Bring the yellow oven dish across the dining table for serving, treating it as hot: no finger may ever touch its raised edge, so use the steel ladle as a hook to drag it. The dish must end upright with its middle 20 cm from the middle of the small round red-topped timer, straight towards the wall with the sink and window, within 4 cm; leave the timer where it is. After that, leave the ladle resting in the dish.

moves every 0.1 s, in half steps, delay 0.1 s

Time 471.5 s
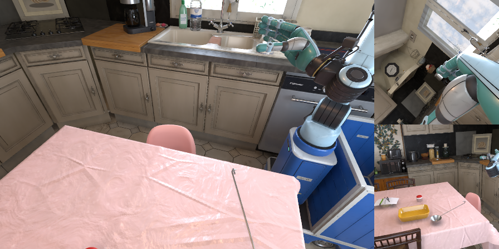C540 R555547405404490527528472592114t518487647i525624648m505625649r485625645l467623622e671527436

hold
Rt508504502i500504499m500501500
Rt544531501i502518492m500511498r500505499l500501500
Rt568567484i504534480m500527495r498514495l497505497
Rt558596460i506539471m500541486r496534483l492512492
Rt510600445i505527477m501542476r495538476l488519484
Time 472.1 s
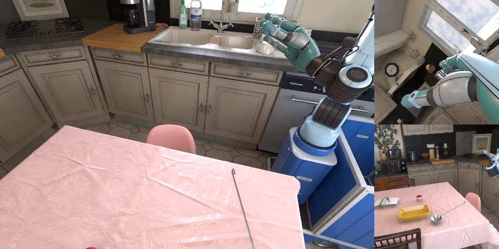C540 R555547405404490527528472592096t578534641i528649636m505646646r484636641l465625621e671527436

Rt478571457m501521485r497522484l489519481
R500500500t478532480m500513487r498513487l495507493
Rt490508496i500501498m500505495l498502497
Ri498479511m500491507r500499501l500498502
Rt503497503i497451513m500457519r502473517l502488508
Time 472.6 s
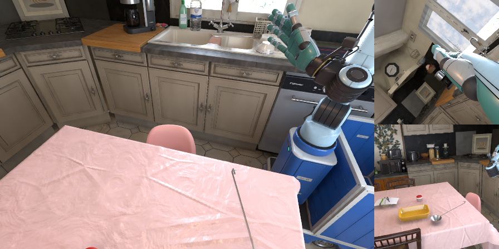C540 R555547404404490527528472592035t571620591i531665622m505680623r479671617l454643606e671527436

Rt505495503i497438502m500434512r504446517l505466512
Rt505495503i498455490m501440497r504439504l507449503
Rt504497500m501466491r502455492l506458495
Rr501478492
Rt501499500m500496498r500491496l501494497
